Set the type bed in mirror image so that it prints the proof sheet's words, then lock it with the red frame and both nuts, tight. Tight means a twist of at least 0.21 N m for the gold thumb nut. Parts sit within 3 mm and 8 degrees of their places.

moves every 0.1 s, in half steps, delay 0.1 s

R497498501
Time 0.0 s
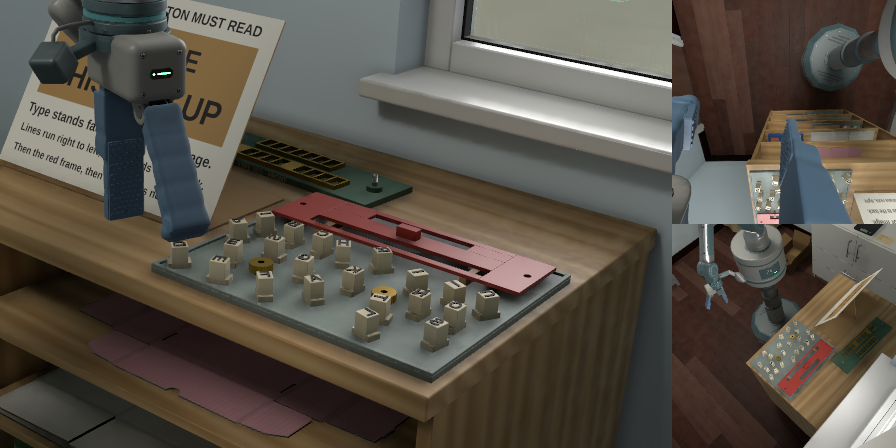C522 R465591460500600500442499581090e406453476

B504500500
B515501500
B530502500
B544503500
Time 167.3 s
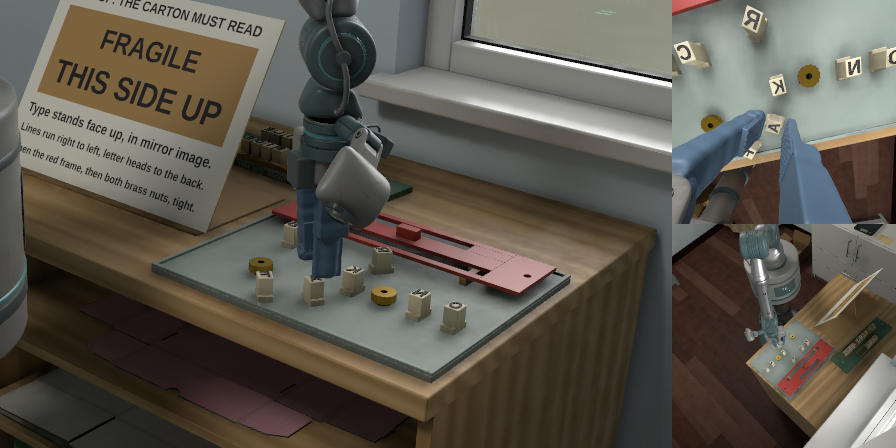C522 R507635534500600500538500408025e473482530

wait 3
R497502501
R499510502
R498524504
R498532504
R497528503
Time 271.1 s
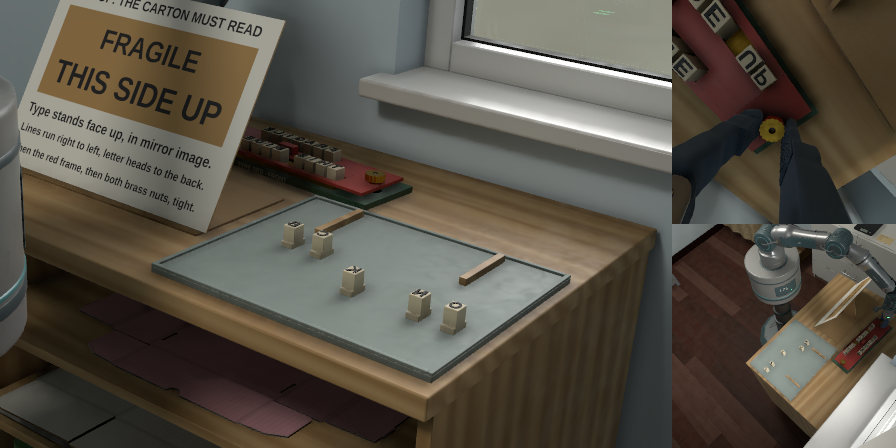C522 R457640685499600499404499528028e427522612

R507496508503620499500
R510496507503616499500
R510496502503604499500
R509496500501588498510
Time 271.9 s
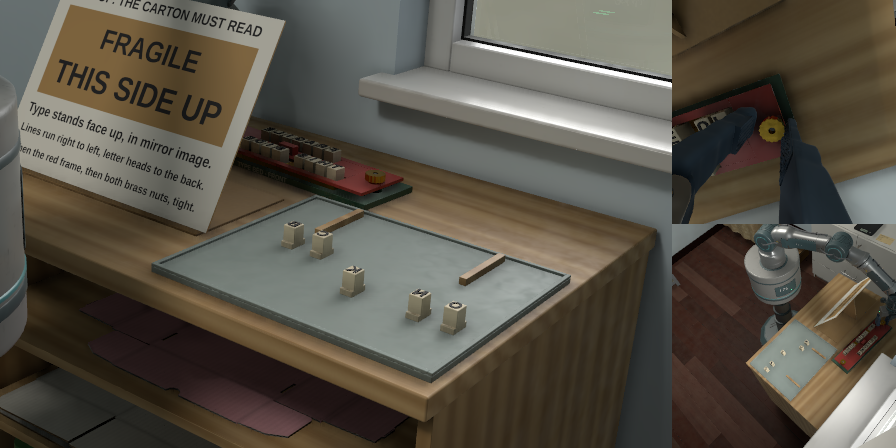C522 R460640688499600500476500597035e428525612

R494496495501468498500
R489496495500438500500
R484496491500410500500
R485496489500396500500
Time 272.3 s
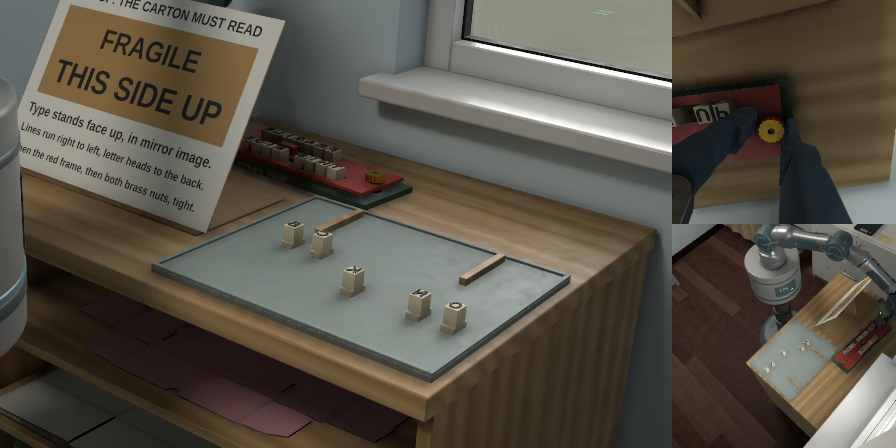C522 R458640688500600500442499582035e428524612

R489496484500388500500
R492498483498388499500
R497498481498388499500
R497496481497390501500
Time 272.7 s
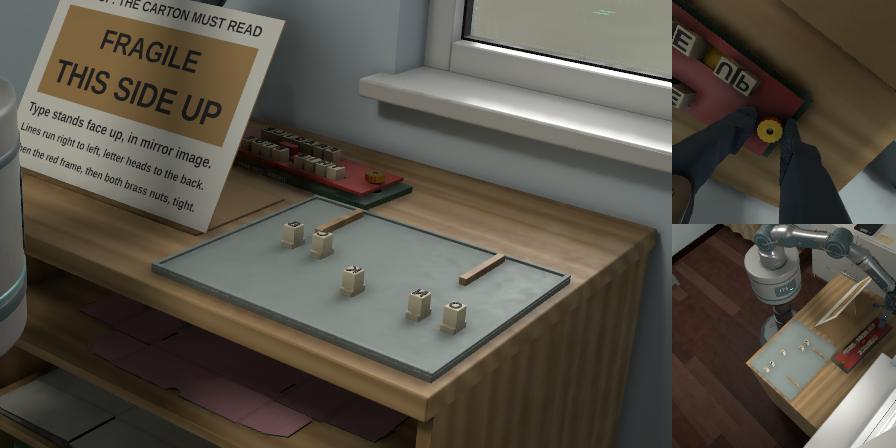C522 R456640685500600500401500517035e427520612

R502496481499390502500
R505498480499390502500
R508498482500388500500
R509496484498390499500
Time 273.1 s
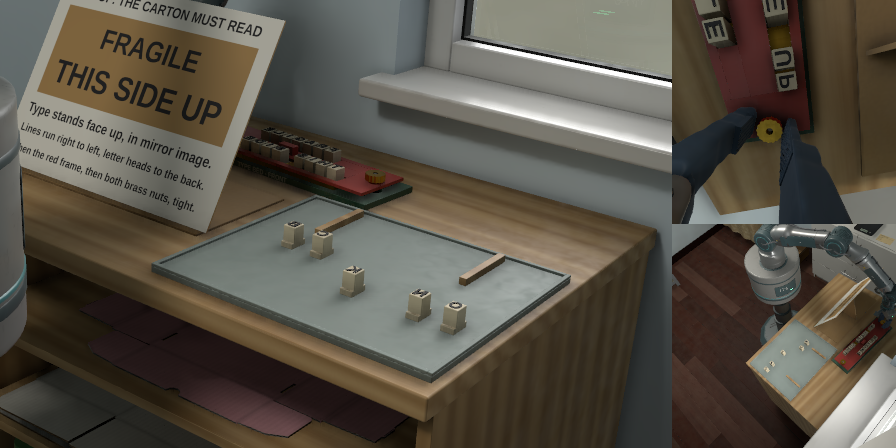C522 R457640682499600500418499443035e428518611

R510496491498402499500
R511496496498420499483
R508496497500452500500
hold
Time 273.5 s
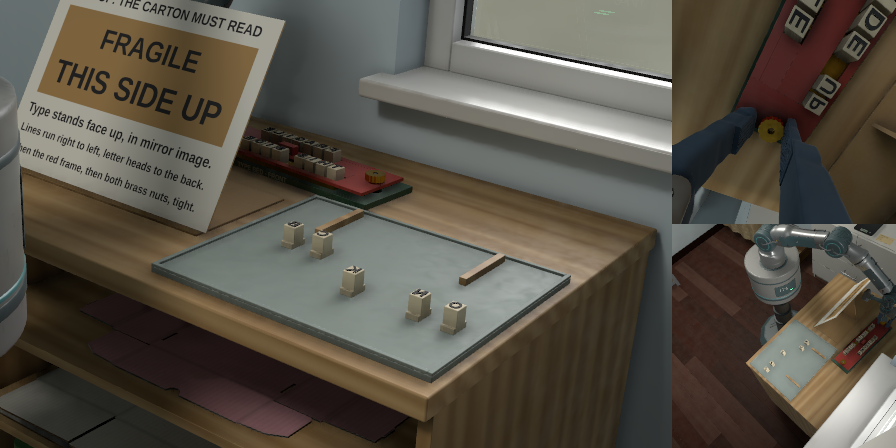C522 R459640681499600499462499408029e429518611

R502496496500498500500
R500496496
hold
hold
R496496498501530498500
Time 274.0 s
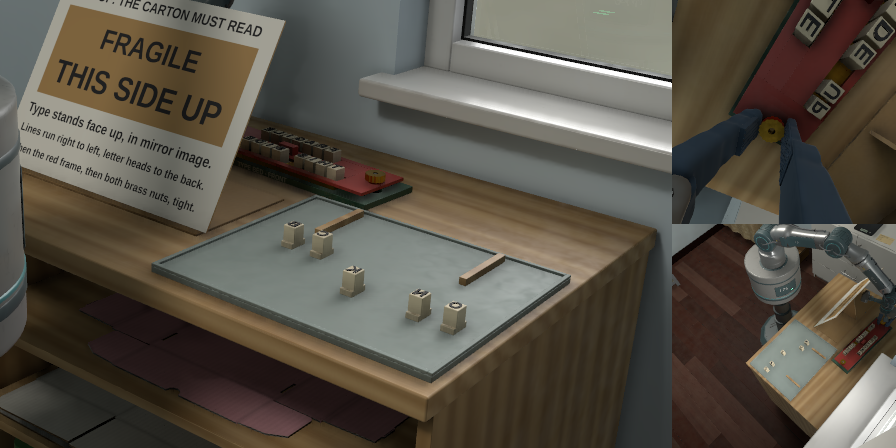C522 R459640681499600499461499408029e429518611

R491496500501564498500
R489496504501592498500
R490496507502602501500
R491496509504608502500
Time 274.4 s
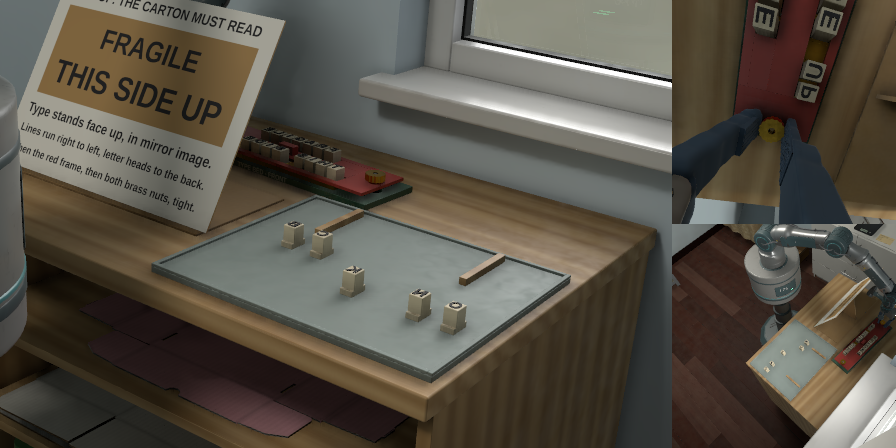C522 R458640682500600498419499442029e428519611

R493496510504610500500
R498496510503612499500
R500496511503612499500
R502496510503612499500
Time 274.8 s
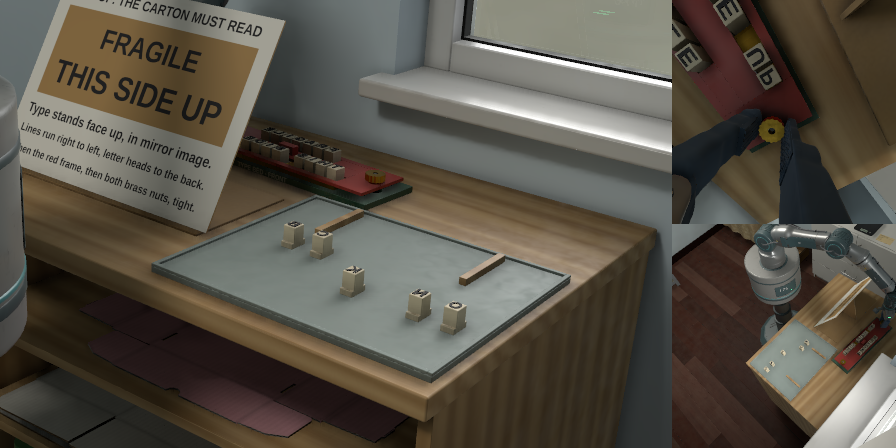C522 R457640685499600499403499525029e427522612

R505496509503612499500
R507496508503612499500
R508496506503608499500
R510496502501598498500
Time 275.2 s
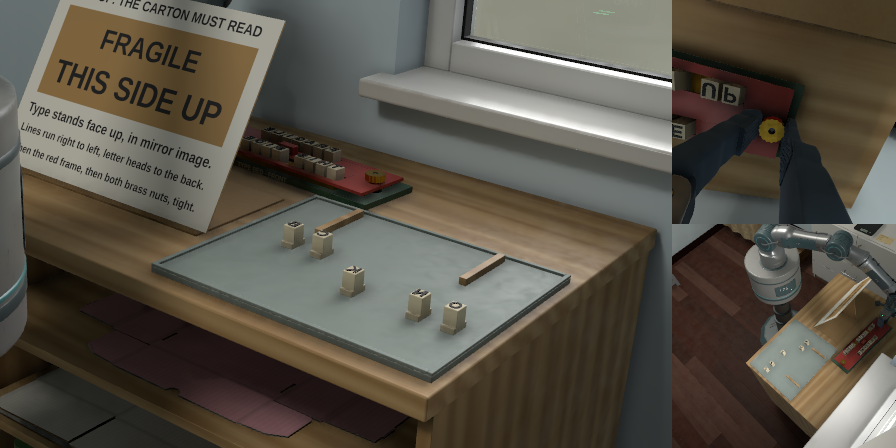C522 R458641687499600500440499580029e428524612

R509496500501582498510
R505496498501550498507
hold
hold
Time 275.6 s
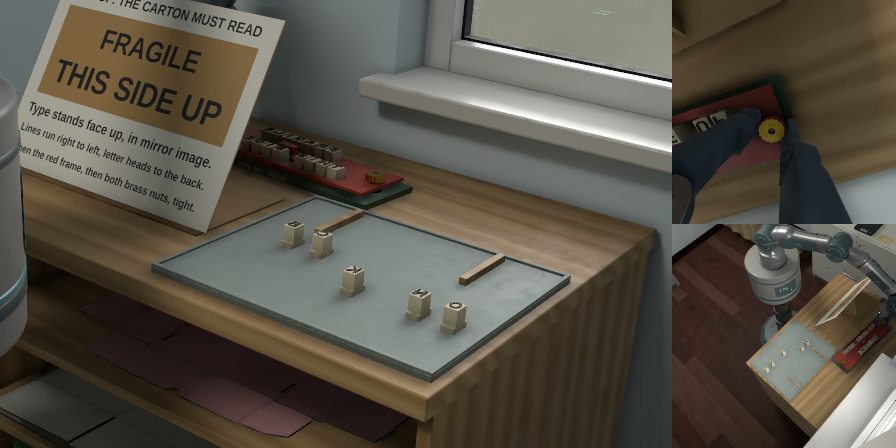C522 R460640688499600500476500597036e428526612

R498496495501492498500
R494496495501468498500
R489494495500438500500
R484494491500410500500
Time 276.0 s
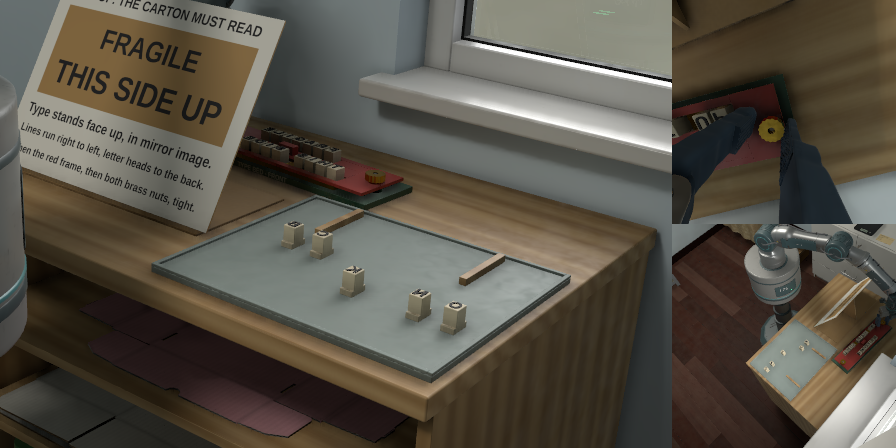C522 R458640688499600500450499586036e428524612

R486496487500396500500
R489498484500390500500
R492498483498388499500
R495496482498388499500
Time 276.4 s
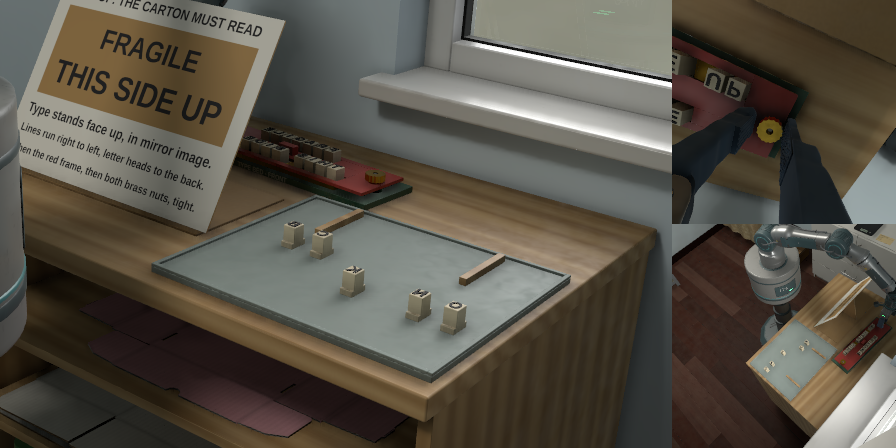C522 R457640686500600500407500536036e427521612

R497496481500388500500
R503496479499390502500
R505496478497390501500
R507496484498390499500
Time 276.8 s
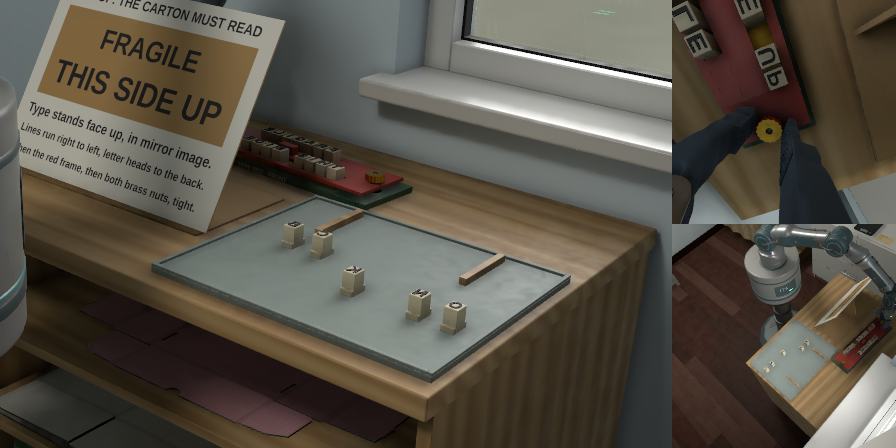C522 R457640682499600500408499460036e428518611

R508498486498390499500
R511498490498402499500
R511498494500418500483
R508496497500452500500
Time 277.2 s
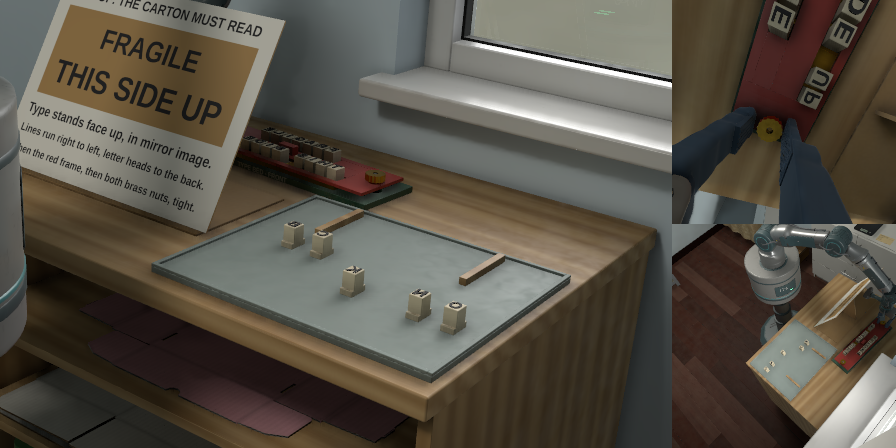C522 R459640681500600500454500411036e429518611

R503496497500482500500
hold
hold
hold
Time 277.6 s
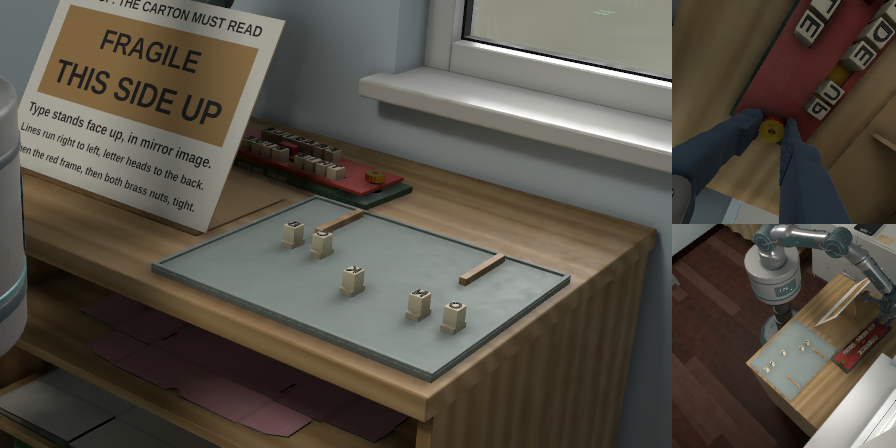C522 R460640681500600499462499408028e429518611

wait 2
R495496498500530500500
R491496500500562500500
R489496504500590500500
R489496506502602501500
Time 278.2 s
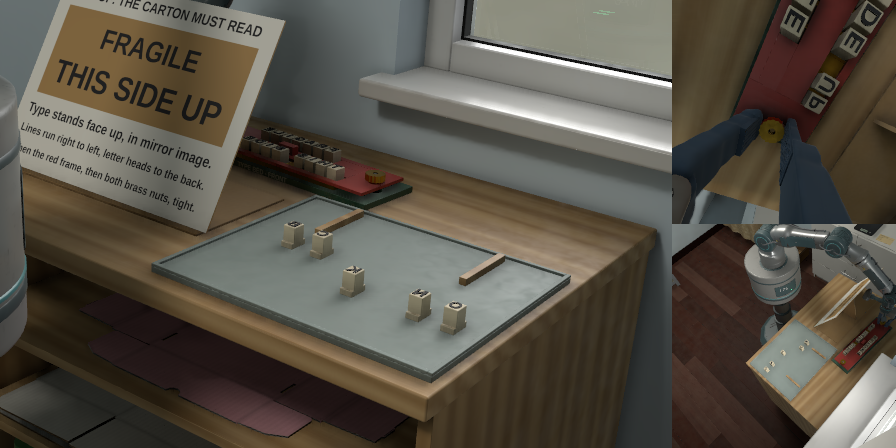C522 R458640682500600499431499427028e428519611

R492496507502610501500
R493496510502612501500
R496496509503612499500
R498496510503610499500
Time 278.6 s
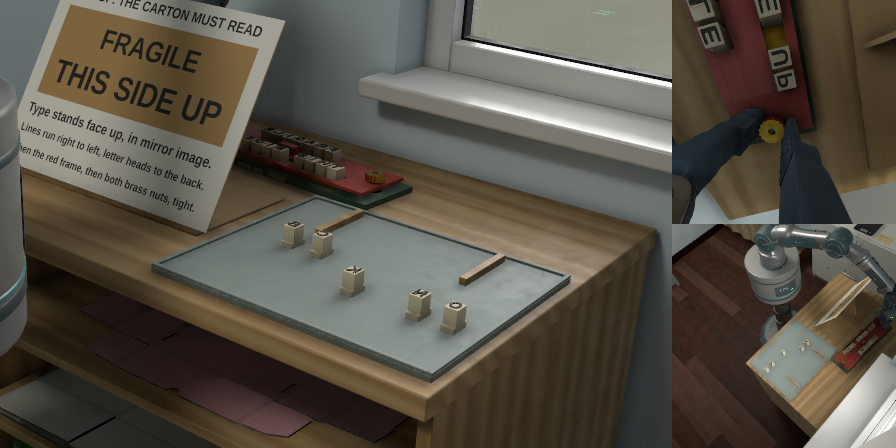C522 R457640684499600499400499496028e427521612

R502496510503610499500
R505496509503612499500
R507496508503612499500
R508496506503610497500
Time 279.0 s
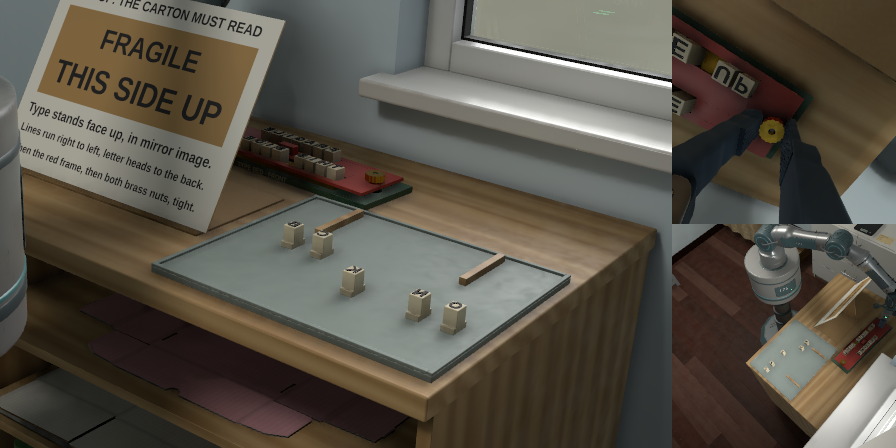C522 R458641686499600499420499560028e428524612

R509496504503598497500
R508496501501582498510
R505496498501548498507
R502496496501518498500
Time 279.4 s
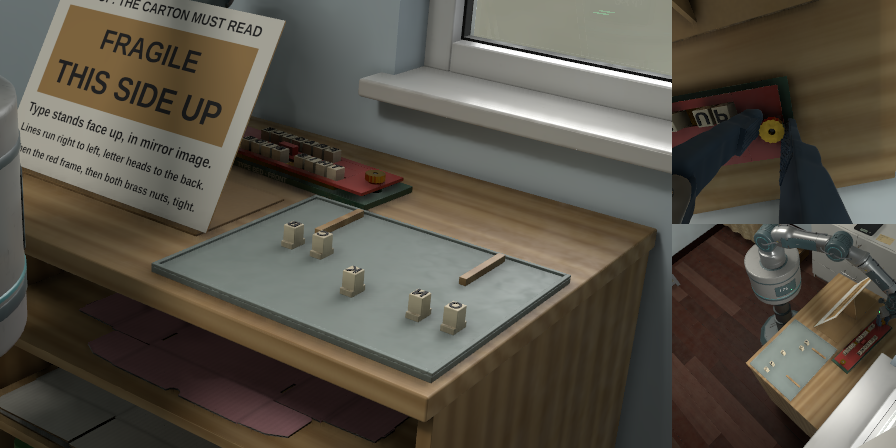C522 R459641688499600500474500597038e428525612

hold
R500496496500494500500
R495496496500470500500
R491494496500438500500
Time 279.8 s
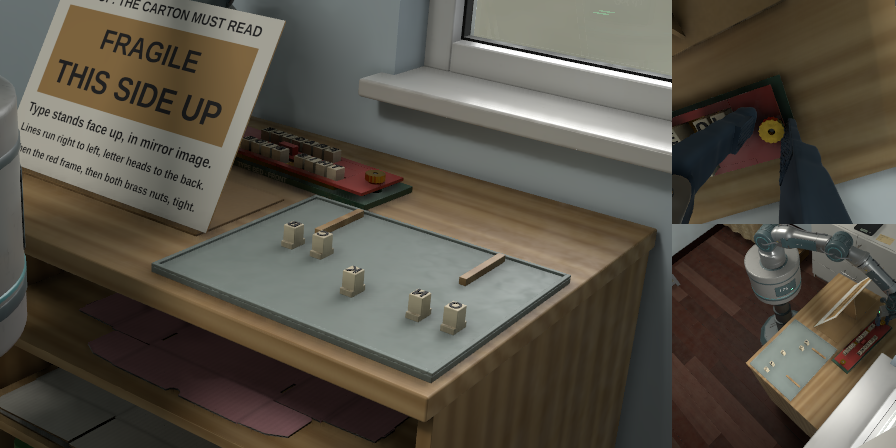C522 R459641688500600500468500595035e428525612

R486494492500410500500
R485494489500396500500
R489496484500390500500
R492498483500390500500
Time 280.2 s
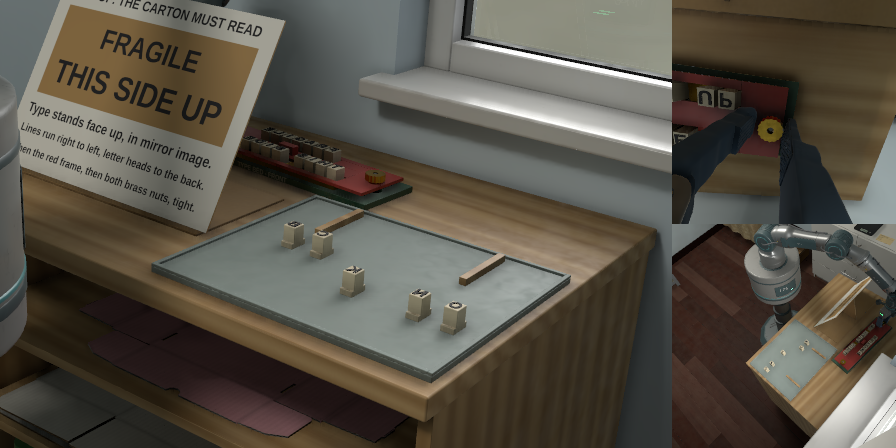C522 R457640686500600500416500554035e427522612

R496498480498388499500
R498496479498388499500
R502496481497388501500
R505498480497390501500
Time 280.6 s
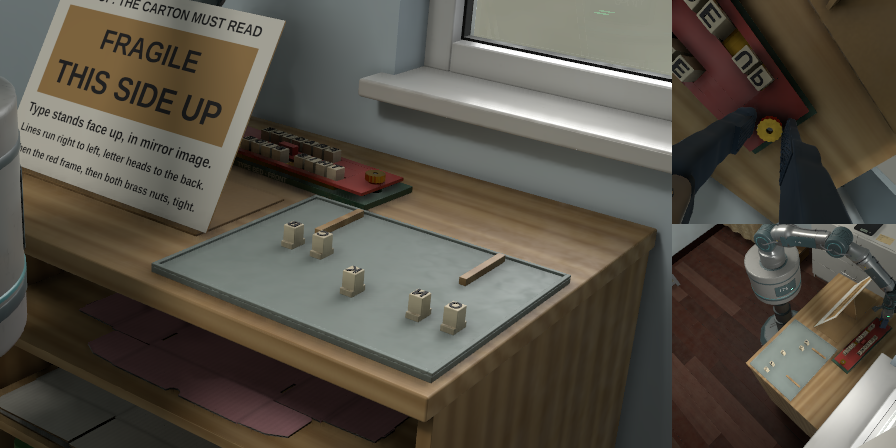C522 R457640683500600500402500478035e427519612

R507498484499390502500
R509498484500392500500
R511498490500402500500
R511496494498418499483
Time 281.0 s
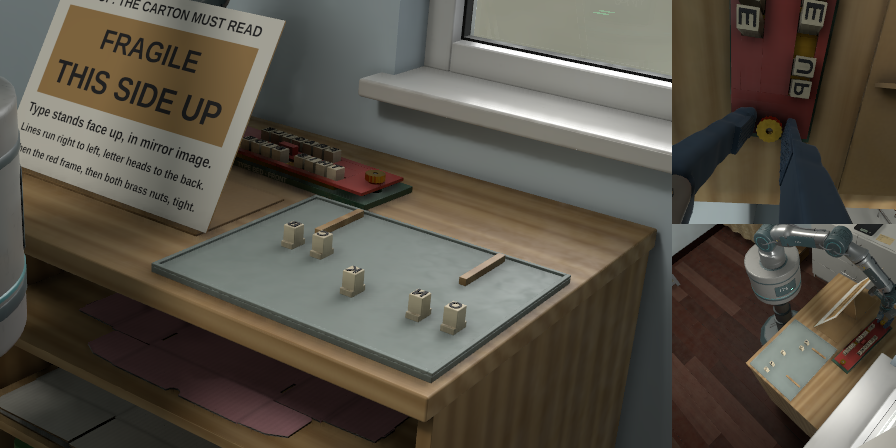C522 R458640681500600500443500418035e428517611

R508498497498452499500
R503496499500482500500
R499496497500498500500
hold
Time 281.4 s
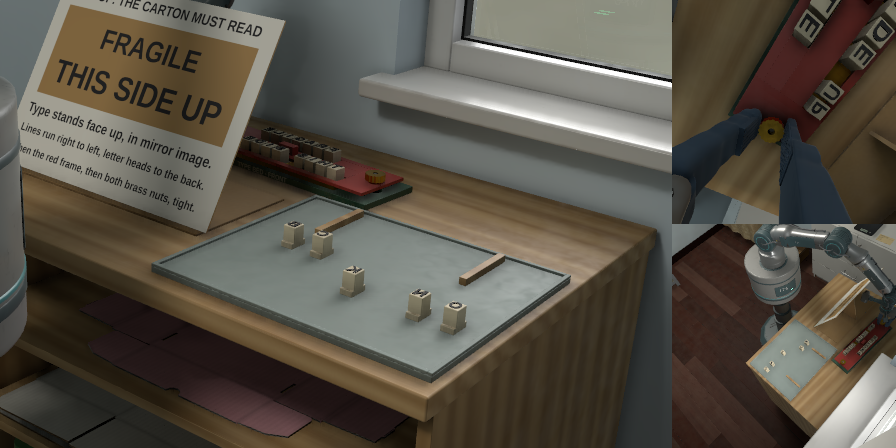C522 R459641681499600499462499407029e429519611

hold
R495496498501530498500
R491496500501562498500
R489496504503590499500
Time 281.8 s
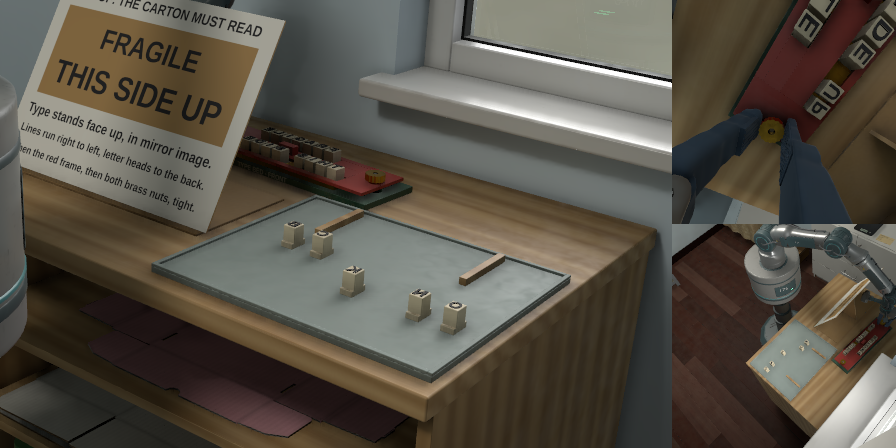C522 R459641681500600499450499413029e428519611

R489496506502604501500
R490496509502610501500
R493496510504610500500
R495496511504610500500
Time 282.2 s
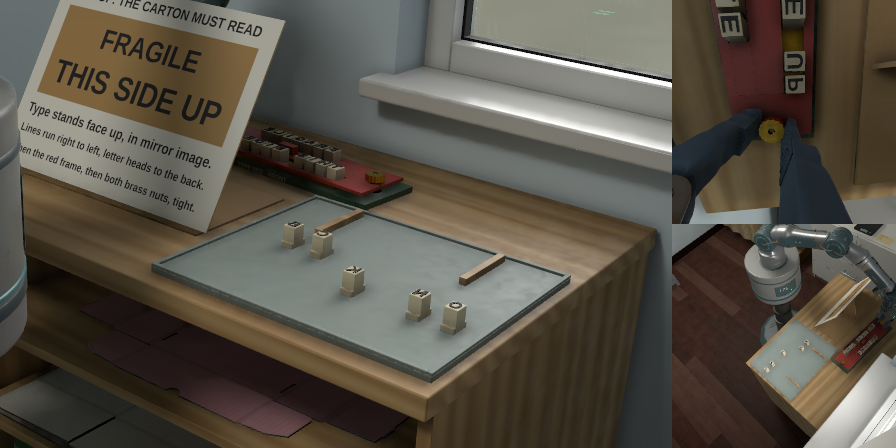C522 R457641683499600498405499467029e427520612

R500496511503612499500
R501496512503612499500
R504496511503612499500
R507496510503610499500
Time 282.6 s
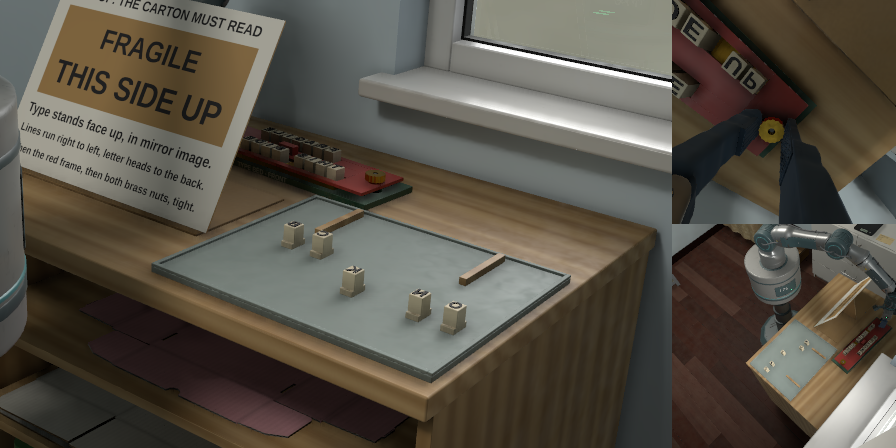C522 R457641686499600499410499543029e428523612

R507496508503608499500
R509496504501598498500
R508496501501582498510
R504496500501550498507
